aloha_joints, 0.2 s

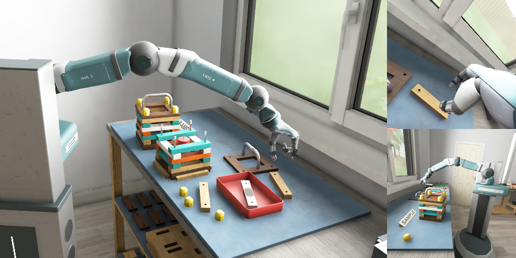R joints 82 66 49 28 -3, 180 -765 127, -3 0 -100, 17 -99 0, 25, tips 15 19 124, 16 75 125, 6 43 74. Torso joints 663. Base. Camera -1035 -507 714, 92 3 -38, 4 -100 3
[1.433, 1.145, 0.863, 0.491, -0.044, 0.26, 0.015, 0.019, 0.124, 0.016, 0.075, 0.125, 0.006, 0.043, 0.074, 0.663, 0.000, 0.000, 0.000]

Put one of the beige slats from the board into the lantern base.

[1.436, 1.230, 0.830, 0.431, -0.054, 0.26, 0.015, 0.019, 0.124, 0.016, 0.075, 0.125, 0.006, 0.043, 0.074, 0.663, 0.000, 0.000, 0.000]
